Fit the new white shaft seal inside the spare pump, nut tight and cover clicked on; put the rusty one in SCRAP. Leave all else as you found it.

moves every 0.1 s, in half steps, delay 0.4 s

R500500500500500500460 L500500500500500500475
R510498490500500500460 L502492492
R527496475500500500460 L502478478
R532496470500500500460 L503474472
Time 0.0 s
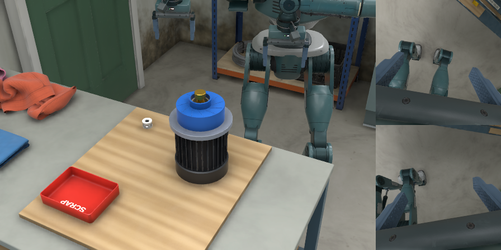C536 R485686630500600500401500515110e468643702 L575699598500600500401500514110e649646586

R525498474500500500460 L505480476
R518498481500500500468 L503484482
R517498485 L501486484
R517498485e494556446 L501486484
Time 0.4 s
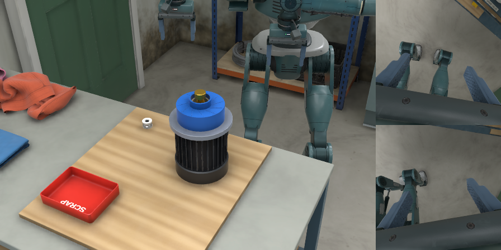C536 R488685628499600499401500515091e466646698 L575697596500600500401500514091e649645587

R520498481e499534453 L503484484e500496502
R520498481e500504467 L503484484e506496501
R518496483e501494474 L503484484e502490502
R518496483e499496471 L501486484
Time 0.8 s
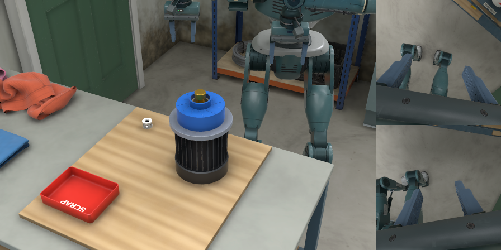C536 R493685623500600500401500515051e462659686 L576693591500600500401500514085e650644587

R532496470e504498450 L504474470e500498500
R557492446e511494410 L506452446e501484504
R574490431e521486392 L510438429e496468509
R577490429e528474397 L510432425e490470510
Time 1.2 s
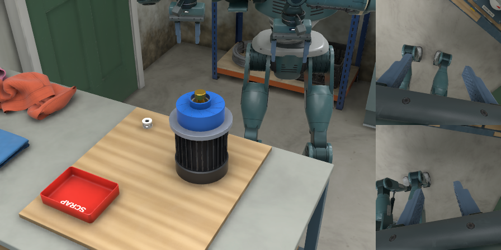C536 R497685619500600500401500515050e462662677 L576690588500600500401500514085e651643587

R569490438e530466416 L510432429e485464513
R555492447e528464438 L508438434e481458517
R540496463e522468459 L507446442e479466516
R525498476e515478476 L505458454
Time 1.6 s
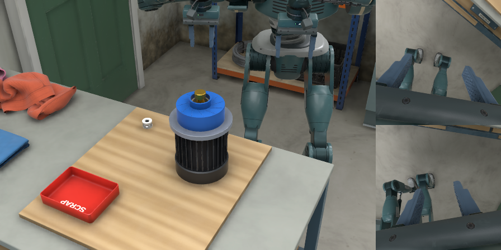C536 R510683606500600500401500515050e465661660 L578678575500600500401500514085e650639588

R513498486e509488487 L504470466
R505500497500498500500 L502482478
R502500500 L502490488
L501496496500500502500
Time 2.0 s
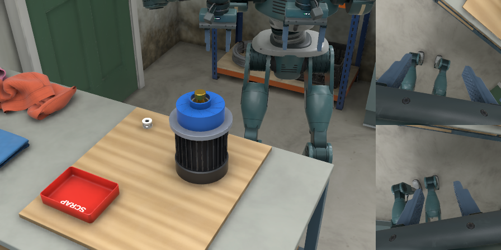C536 R520681597500600500401500515050e470653645 L579666563500600500401500514085e646631591

hold
L500500500500500500500
hold
hold
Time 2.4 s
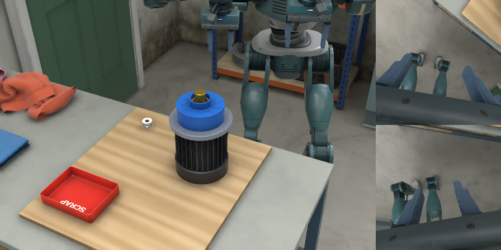C536 R522681595500600500401500514050e471652643 L580662557501600500401500514085e642629593

B503499498
B511498491
B523495482
B535492473
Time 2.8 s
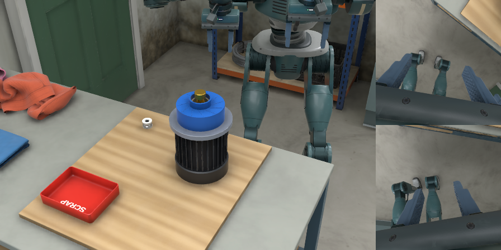C536 R522681595500600500401500514050e471652643 L580661557500600500401500514085e642629593

B546489465
B553487459
B558486455
B561485453
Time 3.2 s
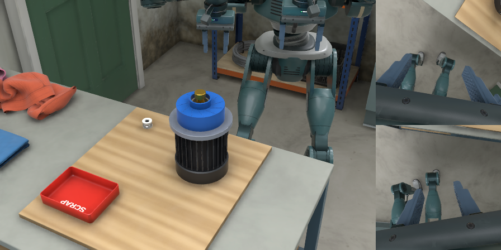C536 R518681593500600500401500517050e469652642 L575661554500600500401500517085e638629587

B561485452
B559485453
B554487457
B547489463
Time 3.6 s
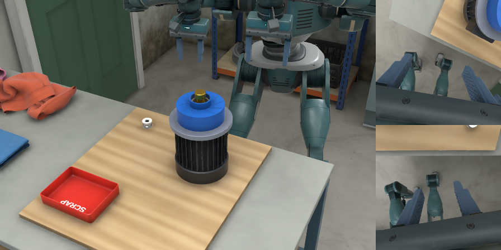C536 R499681581500600500404500529050e455652637 L550661536500600500404500529085e617629561

B538491470
B528493478
B516496488
hold
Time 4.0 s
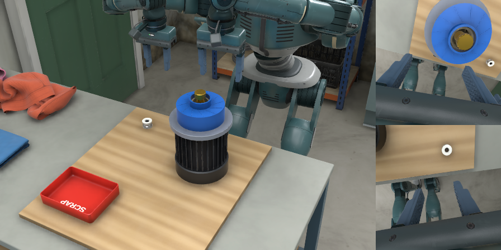C536 R472681571500600500410500543050e440652633 L515662518500600500410500543085e589629535

hold
hold
hold
hold
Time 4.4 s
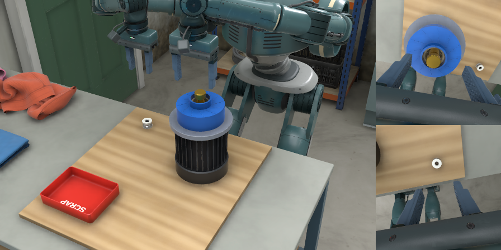C536 R461681568500600500412500548050e431652632 L502662513500600500412500548085e573629524

hold
R500500500500546500500e500484510 L509520506
R500500500500592500500 L518542512500500500492
R500498500500610500500 L515560509
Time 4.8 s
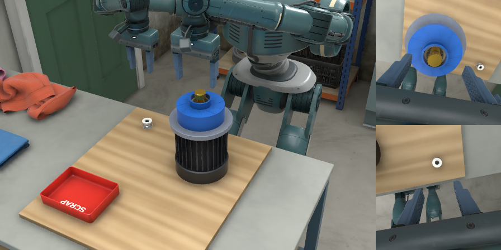C536 R462681569500600500412500548050e432652632 L503661513500600500412500548085e574629524

R500500500500610500500e501488504 L506564503500500500487
R498502500500610500500 L500552502
R500500500500612502500 L500536502500500500460
R500500500500612502500 L500518500500500500460
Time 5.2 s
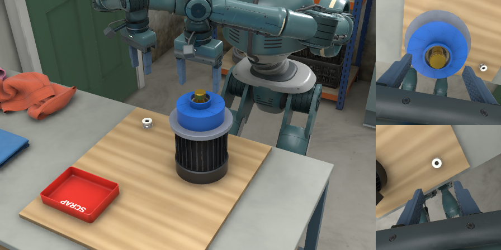C536 R462681569500600500441500581050e432650633 L505667515500600500412500548081e577631522

R500500500500602500500e501492504 L500508498500500500460
R500500500500564500500 L500502498500500500490
L500502498500500500490
L500502498500500500490
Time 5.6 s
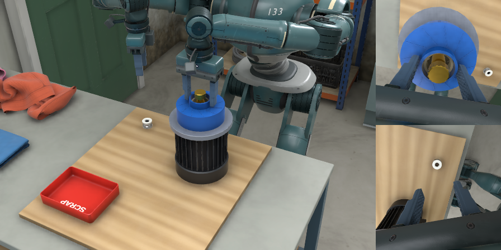C536 R462681569500600500511500599050e432648634 L505677515500600500412500548063e579636518

R500500500500500500500
hold
hold
R500500500500546500500 L500488498
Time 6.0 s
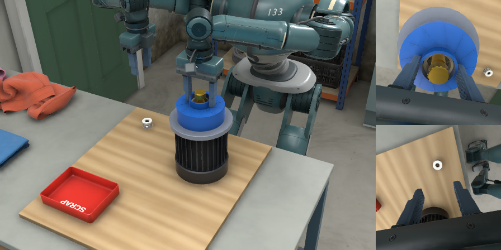C536 R462681569500600500557500582050e432647634 L505678515500600500412500548058e579637518

R500500500500592500500 L500470498
R500500500500606500500e501490506 L500442498
R500500500500608502500 L502428502
R500500500500608502500 L502410500e492442531
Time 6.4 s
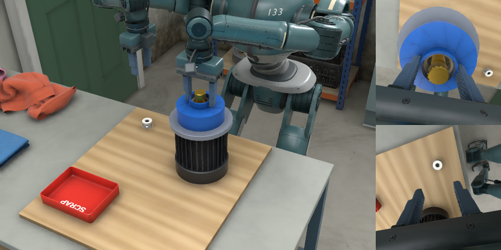C536 R462681569500600500560500580050e432647634 L505678515500600500412500548058e579637518

R500500500500608500500 L511404496e499430536
R500500502500610500500 L546434482e540448512
R500500500500610502500 L584478467e581480481
R502500498500608502500 L602502456e600500468
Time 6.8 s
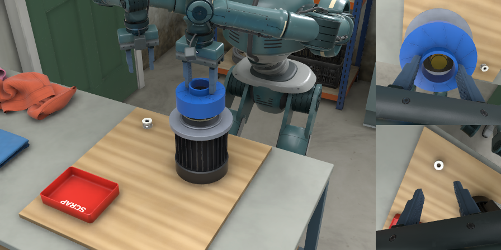C536 R462681569500600500599500512050e432645635 L505665515500600500412500548058e578632521

R502498498500608500500 L602510456e602496479
R500500502500608500500 L599522462e599502484
R500500498500602502500 L597534464e597518484
R513492484500570502500 L588550466e589532484
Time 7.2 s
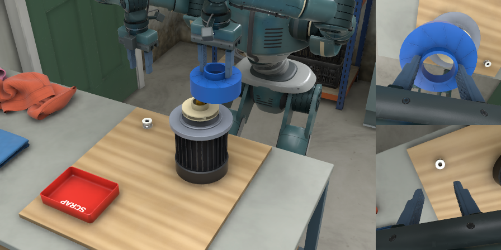C536 R462681569500600500576500435050e433643635 L518654510500600500412500548058e586622523

R528482469500536500500 L579566468e582540487
R544472449500526500500 L572578473e575542492
R558464432500530500500 L563586478e566544494
R565462425500532500500 L550592481e554544496
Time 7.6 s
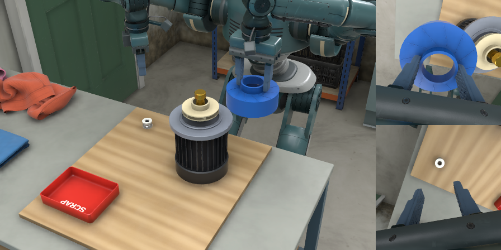C536 R462681568500600500510500400050e433641636 L539660501500600500412500548058e608623518

R568466423500534500500 L540600483e544544496
R566470423500534500500 L529604489e534550494
R566474421498534500500 L520604494e522552492
R566478419498534500500 L509604498
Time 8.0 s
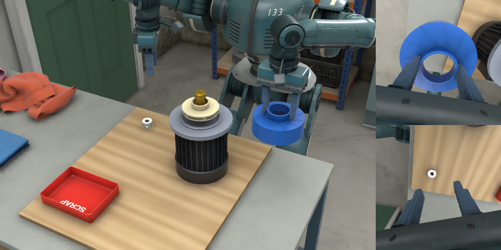C536 R473674556500600500487500401050e437635623 L554678496500600500412500548058e625632516

R564482419498534500500 L502602498
R562488422500532502500 L500588498
R557494427500528502500 L500570500
R546496440498524500500 L500552502
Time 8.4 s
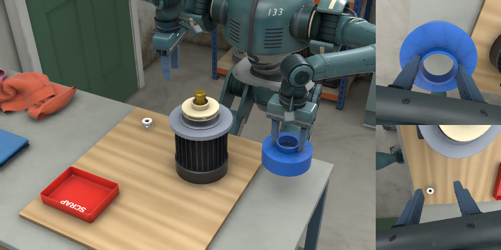C536 R486668541500600500465500406050e449627604 L560699493500600500413500548058e632643514

R536498452498520500500 L500540500
R522500468498512500500 L498528500
R514500482498506500500 L500520500
R505500493 L500510500
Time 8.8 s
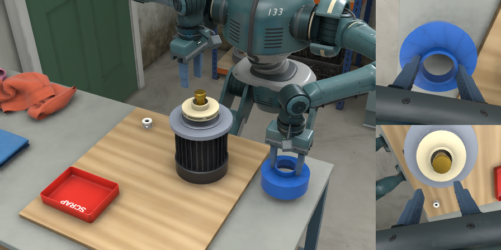C536 R499665523500600501443500418050e465624588 L560718493500600500413500549058e632652513

hold
R498500498500500500500
hold
hold
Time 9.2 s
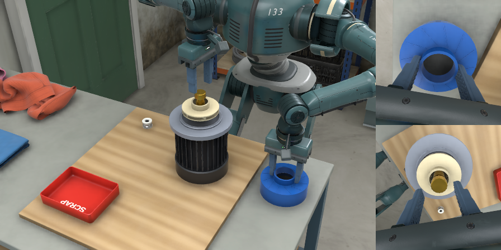C536 R505665515500600500435500424050e473625582 L560725493500600500413500549058e631654512

R498504500500508500500 L500504500500498500517
R498510500500514500496 L500502500
R498520500500514500500
R498528500500512500493 L500494500
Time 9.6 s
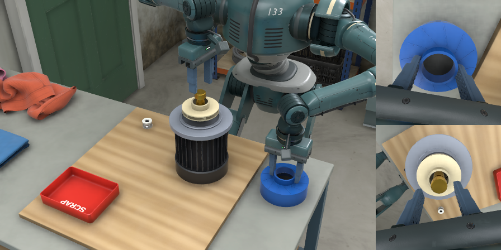C536 R505665515500600500434500424050e474625582 L560725493500600500413500549058e631655512

R498528500 L500480500
R498524500500502500460 L500460500e502478502
R500514500 L501432496e503468505
R500506500500492500500 L502412492500500500495e505464507
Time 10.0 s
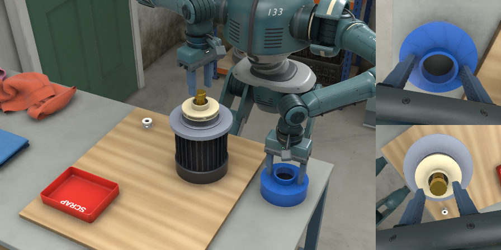C536 R505668515500600500428500431042e473625582 L560726493500600500412500548075e631655512

R498504500500454500500 L500404488e499466506
R498504500502412500500 L499402484e495466505
R498504500502392500500 L497402481e491460506
R498504500500388500500 L497404481500502500500e487462506
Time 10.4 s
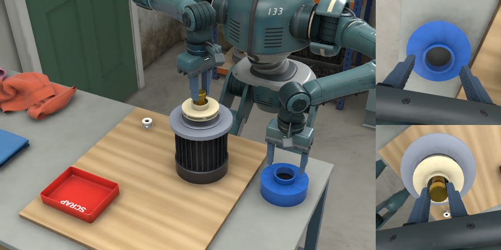C536 R505672515500600500427500432028e471627582 L560717493500600500412500548075e632650513

R498504498500388498500 L499412482
R498504498502388498500 L499422484
R498504498502388500500 L498434487
R498504498502390500500 L500450490
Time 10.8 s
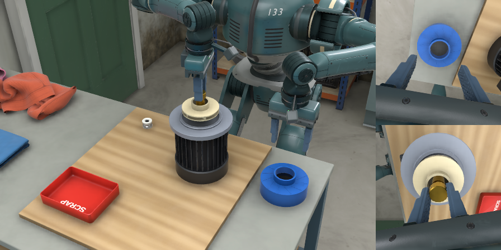C536 R505672515500600500483500402027e471629581 L560693489500600500412500548070e631642514

R498504498502388500500 L500468492
R498504498502388500500 L499482494
R500504498502388500500 L501492496
R500504498502388500500 L500498498
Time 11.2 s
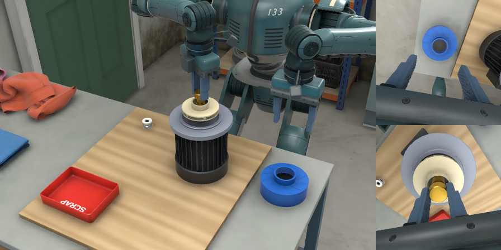C536 R505672515500600500553500415027e470632580 L560677486500600500412500548070e628636515

R500504498502388500500
R500504498502388500500
R500504498500388500500
R500504498500388500500
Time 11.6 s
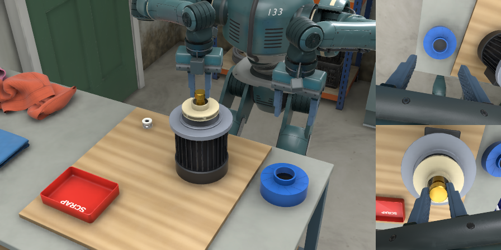C536 R505672515500600500600500492027e469635579 L560672485500600500412500548070e627634515

R500504498502386500500e502494502
R500504498502388500500e504486503
R500504498502388500500
R502504498502388498500
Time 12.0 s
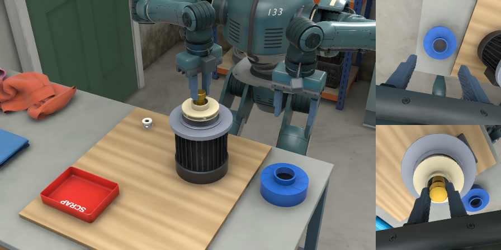C536 R504672515500600500573500569027e469637578 L560672485500600500412500548070e627634515

R502504498502388498500
R502504498502388498500e502498500
R500504498502388498500e501490504
R500504498502388500500
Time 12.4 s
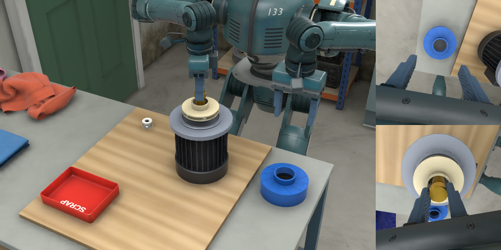C536 R504672515500600500498500600027e469636579 L560672485500600500412500548070e627634515

R500504498502388500500
R500504498502388500500
R500504498502388500500
R500504500502396500500
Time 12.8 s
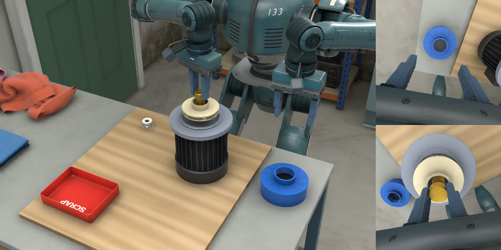C536 R504672515500600499431500573027e469635579 L560672485500600500412500548070e627634515

R500504500502434500500
hold
hold
hold
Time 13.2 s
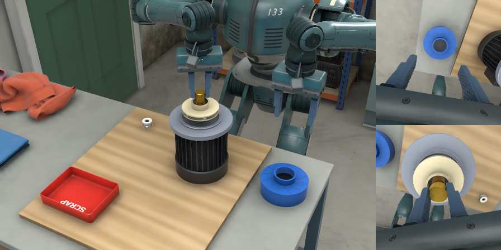C536 R505672515500600499401500488027e469637578 L560672485500600500412500548070e627634515

R500500500500500500500
hold
hold
hold
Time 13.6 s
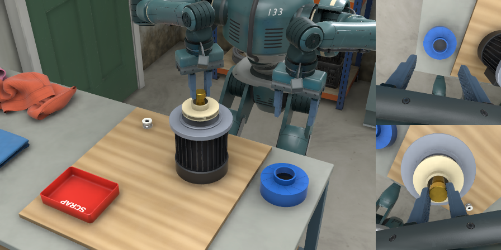C536 R505672515500600500405500469027e469638578 L560672485500600500412500548070e627634515

R500502500502546500511
R500504500502592502500
R500502500500608502500
R502500500498610500500
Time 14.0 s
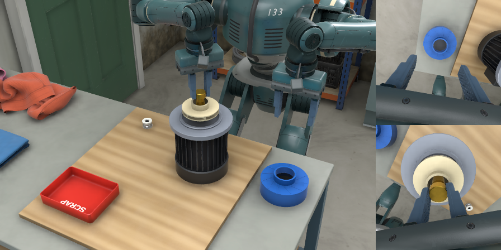C536 R505672515500600500405500469027e469638578 L560672485500600500412500548070e627634515

R500500500498612500500
R500500500500610500500
R500500500500610500500
R500500500500610500500
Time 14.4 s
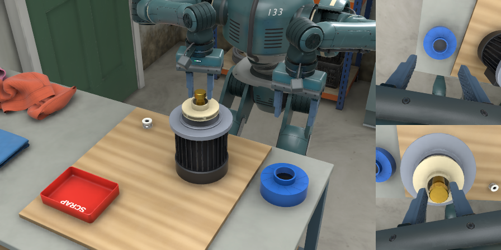C536 R505672515500600500403499523038e469637578 L560672485500600500412500548070e627634515

R500500500500610500500
R500500500500610500500e501484506
R500500500500610502500
R498500500500610502500
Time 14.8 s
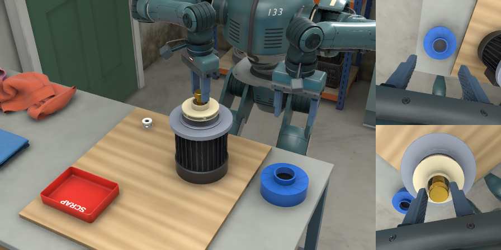C536 R505672515500600500462500592038e470636579 L560672485500600500412500548070e627634515

R500500500498610500500
R500500500498610500500
R500500500500610500500
R500500500500610500500
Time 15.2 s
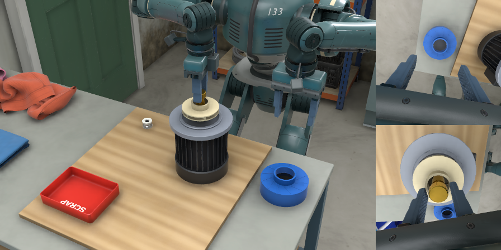C536 R505672515500600501543500590038e470633579 L560672485500600500412500548070e627634515

R500500500500612502500
R500500500500612502500e507480507
R500500500500610500500
R500500500500610500500
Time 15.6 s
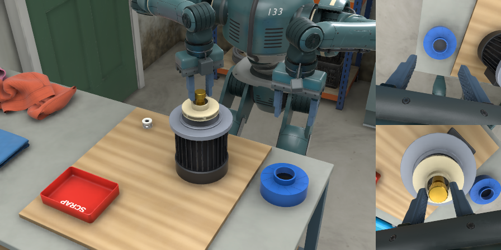C536 R505672515500600500596500529038e470631580 L560672485500600500412500548070e627634515

R498500500500610502500
R500498500500610502500
R500500500498610500500
R500500500498596500462
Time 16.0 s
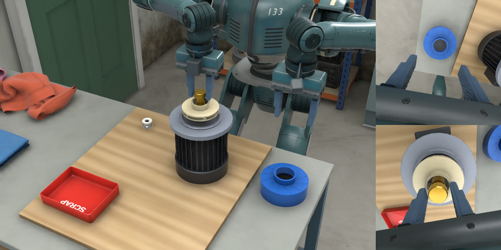C536 R505672515500600500586500448038e471627581 L560672485500600500412500548070e627634515

R500500502500518500500
R502500500502434500500
R500500500502396500500
R500500500500390500500
